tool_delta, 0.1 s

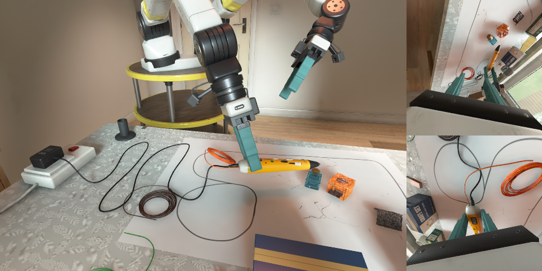R 97 293 431, 29 91 -30, -5 33 94, 36. L 228 191 622, -55 67 -50, 4 -57 -82, 52. Camera 368, -2 46 89, 100 4 0

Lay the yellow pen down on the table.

R508485522491499502490 L500500501500500500500
